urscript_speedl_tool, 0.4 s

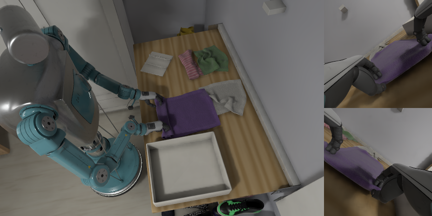R -114 1109 569, 31 93 17, 93 -33 13, 14, tips 16 35 122, 21 61 124, 4 66 124. L -146 1110 740, 35 93 -5, -92 33 -22, 22, tips 15 -29 124, 21 -65 125, 4 -66 125. Base. Camera 1915, -9 84 54, 99 11 0

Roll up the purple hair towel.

speedl(in_tool([0.000, 0.000, 0.000, 0.00, 0.00, 0.00]), a=5) # right
rq_move(244) # right
set_thumb([-0.003, -0.002, 0.001]) # right
set_index([0.000, -0.003, 0.001]) # right
set_middle([0.000, -0.005, 0.000]) # right
speedl(in_tool([0.000, 0.000, 0.000, 0.00, 0.00, 0.00]), a=5) # left
rq_move(245) # left
set_thumb([0.002, -0.026, -0.004]) # left
set_index([0.000, 0.020, -0.005]) # left
set_middle([-0.001, 0.016, -0.003]) # left
set_base([0.000, 0.000, 0.000])
